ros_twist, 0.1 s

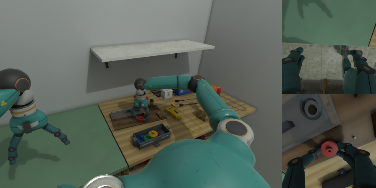R 587 -123 25, -1 -1 -100, -50 -87 2, 37, tips 0 -27 145, 12 28 146, -12 26 146. L 361 361 221, 0 0 -100, 0 -100 0, 126, tips 0 75 145, 12 -74 147, -12 -74 147. Base. Camera -94 239 617, 78 -41 -48, -46 -89 2

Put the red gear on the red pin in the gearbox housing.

right_twist: {linear: {x: -0.001, y: -0.001, z: 0.084}, angular: {x: 0.00, y: 0.00, z: 0.00}}
right_gripper: {position: 0.022}
right_thumb: {thumb_x: 0.000, thumb_y: -0.019, thumb_z: 0.009}
right_index: {index_x: 0.000, index_y: 0.000, index_z: 0.000}
right_middle: {middle_x: 0.000, middle_y: 0.000, middle_z: 0.000}
left_twist: {linear: {x: 0.000, y: 0.000, z: 0.000}, angular: {x: 0.00, y: 0.00, z: 0.00}}
left_gripper: {position: 0.126}
left_thumb: {thumb_x: 0.000, thumb_y: 0.000, thumb_z: 0.000}
left_index: {index_x: 0.000, index_y: 0.000, index_z: 0.000}
left_middle: {middle_x: 0.000, middle_y: 0.000, middle_z: 0.000}
cmd_vel: {linear: {x: 0.000, y: 0.000}, angular: {z: 0.00}}
